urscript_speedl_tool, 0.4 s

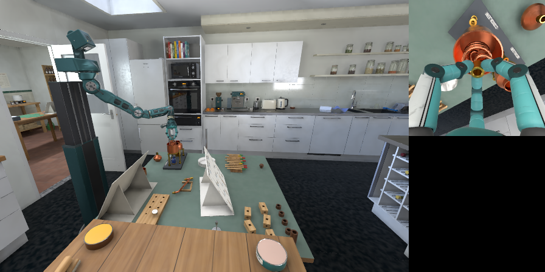R -282 480 1424, 0 100 0, -24 0 97, 15, tips 0 -15 151, 14 8 151, -14 8 151. Base. Camera 744, 0 31 95, 100 1 0

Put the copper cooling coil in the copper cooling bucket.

speedl(in_tool([0.004, 0.001, 0.018, -0.03, 0.00, 0.00]), a=5)
rq_move(237)
set_thumb([0.000, 0.000, 0.000])
set_index([0.000, 0.000, 0.000])
set_middle([0.000, 0.000, 0.000])
set_base([0.000, 0.000, 0.000])
